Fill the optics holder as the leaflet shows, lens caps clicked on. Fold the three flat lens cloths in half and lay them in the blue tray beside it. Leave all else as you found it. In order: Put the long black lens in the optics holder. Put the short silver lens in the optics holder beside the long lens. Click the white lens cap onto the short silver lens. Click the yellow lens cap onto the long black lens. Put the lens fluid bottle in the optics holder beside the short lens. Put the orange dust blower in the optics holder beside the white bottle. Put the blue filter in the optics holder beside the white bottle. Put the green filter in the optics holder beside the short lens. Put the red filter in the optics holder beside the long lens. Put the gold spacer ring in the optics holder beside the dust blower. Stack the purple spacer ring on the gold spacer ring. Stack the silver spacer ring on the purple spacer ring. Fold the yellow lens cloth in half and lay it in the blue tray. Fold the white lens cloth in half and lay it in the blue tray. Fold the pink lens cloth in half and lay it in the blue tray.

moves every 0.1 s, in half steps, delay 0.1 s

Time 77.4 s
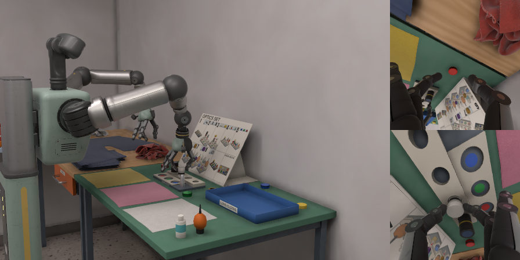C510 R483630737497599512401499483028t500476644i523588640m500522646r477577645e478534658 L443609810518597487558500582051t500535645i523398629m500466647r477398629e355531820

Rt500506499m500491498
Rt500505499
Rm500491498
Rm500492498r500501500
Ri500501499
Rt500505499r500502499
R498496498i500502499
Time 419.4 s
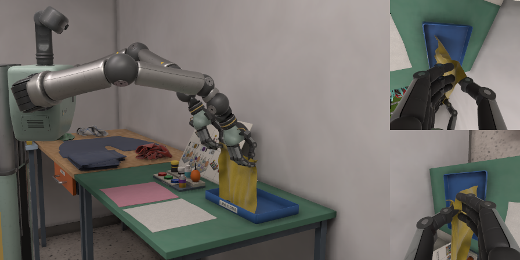C510 R548595626551585514428551452000t500498641i523511647m500514649r477511646e442516590 L522590665554584493574458553000t500510645i523489646m500493642r477489646e438505725

R532524519499500494500 L532524523
R530528519499500494500 L531528525
R528530520501502492500 L528530522500500500500
R527532518 L528530522
R525534516499500494500 L528532520
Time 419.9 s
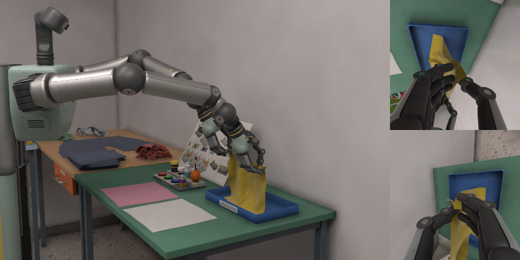C510 R556602631555582514431554452000t500498640i523511647m500514649r477511646e445523598 L531597670553584492574459554000t500510645i523489646m500493642r477489646e440511725

R525532516499500494500 L526532520
R523530514499500494500 L524532520500500502500
R519528515501500494500 L521528519
R518528513501502492500 L519528517498500500500
R518526511 L517526515e507550493
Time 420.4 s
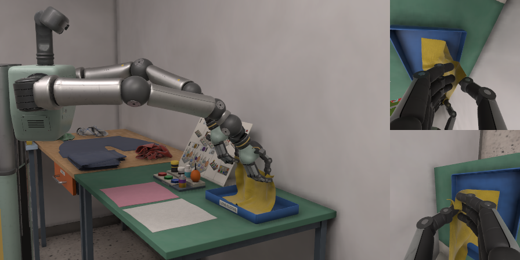C510 R564612636559580514434558453000t500498641i523511647m500514649r477511646e448535609 L539607675552585492574460554000t500510645i523489646m500493642r477489646e442522723

R516528511499500494500 L517528515e505554491
R514528510501500494500 L515528518500500500500e504552485
R511528504501502494500e493568566 L515526514500502500500e499542480
R507524505e489574565 L510524512
R499516504499500496500e491554544 L504514510500500500500
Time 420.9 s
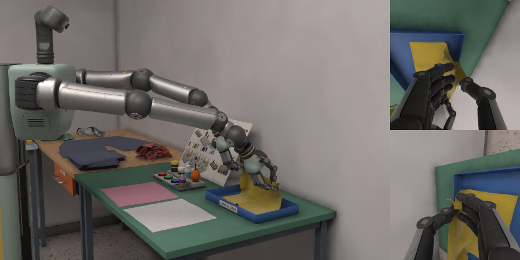C510 R570621639563577515436561454000t500498641i523511647m500514649r477511646e448551624 L544615678552585491575460553000t500510645i523489646m500493642r477489646e443533720

hold
R489494498 L495496505
hold
hold
hold
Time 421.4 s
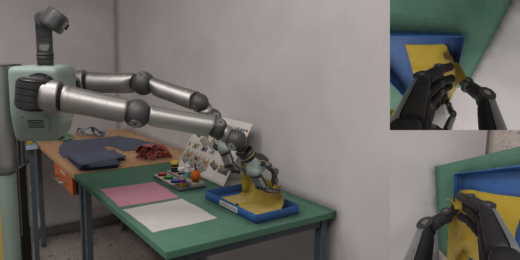C510 R571622640563576515437562453000t500498641i523511647m500514649r477511646e447553626 L545617678551585491575461554000t500510645i523489646m500493642r477489646e443533719

hold
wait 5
L497498505
R489498498 L506502509499500496500
R489500498 L515506514501500494500
R490504500 L517510515501500494500
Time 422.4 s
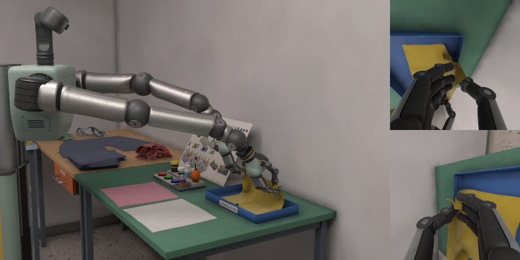C510 R571622640564576515437562453000t500498641i523511647m500514649r477511646e447553626 L547618679553584491574459553000t500510645i523489646m500493642r477489646e443535719

R490504500 L512512512501500494500
R489504498 L506512509
R489502498e501500492 L501510506
R486504498e502494487 L492512501
R485506496e502494487 L486514498500498500500
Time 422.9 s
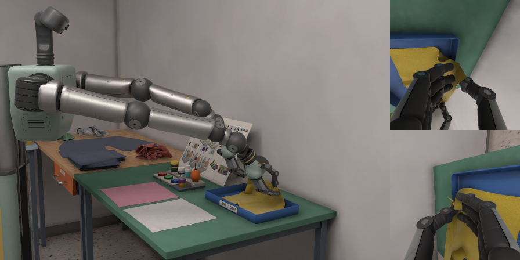C510 R571624640564576515437562453000t500498641i523511647m500514649r477511646e447553625 L550622680555583492573457553000t500510645i523489646m500493642r477489646e442540716

R481508495498500502500e499504496 L481514495501498504500
R481510493499500504500e498510502 L474516490501500506500
R481510493499502504500 L472516491501500506500
R479512494497500505500 L470516491501500508500
R479514494497500507500 L467522487499500508500
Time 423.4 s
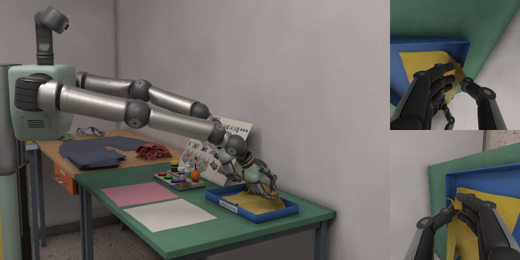C510 R568628638561578513435559453000t500498641i523511647m500514649r477511646e447553624 L545627677551586493575460553000t500510645i523489646m500493642r477489646e441542714

R476518492 L467524485499500508500
R477516494499500504500 L470524489501500508500
R476512492499500504500 L472522489501500508500
R477512494499500504500 L474518488501500506500
R481508495 L477514494501500506500
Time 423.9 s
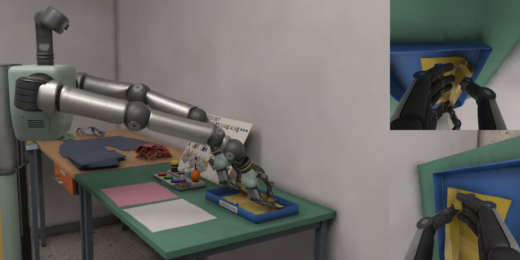C510 R565633636557581513432555452000t500498640i523511647m500514649r477511646e447554623 L538633673545589493577465553000t500510645i523489646m500493642r477489646e440546709

R481506497498500502500e497512505 L477512496
R483504495498500502500e495518509 L479510496501500504500
R483504497 L484506499501500504500
R483502497500500502500 L486504498
L488500502500500502500
